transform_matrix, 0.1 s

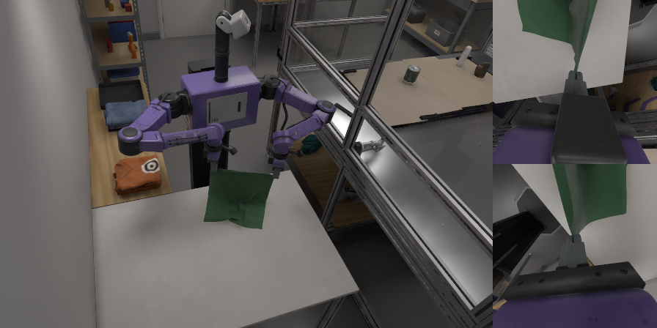R 298 -123 171, 2 -1 -100, 87 -50 3, 2. L 441 121 179, 2 -1 -100, -87 50 -2, 2. Base. Camera 1357 -528 1329, -63 34 -70, 41 91 7
right matrix: 0.496 0.868 0.023 0.298 0.868 -0.496 -0.011 -0.123 0.002 0.025 -1.000 0.171; gripper: 0.002
left matrix: -0.500 -0.866 0.018 0.441 -0.866 0.499 -0.013 0.121 0.003 -0.022 -1.000 0.179; gripper: 0.002
base: 0.000 0.000 0.000

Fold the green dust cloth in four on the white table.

right matrix: 0.496 0.868 0.035 0.316 0.868 -0.495 -0.026 -0.135 -0.005 0.043 -0.999 0.195; gripper: 0.000
left matrix: -0.500 -0.865 0.038 0.459 -0.866 0.499 -0.027 0.112 0.004 -0.047 -0.999 0.205; gripper: 0.000
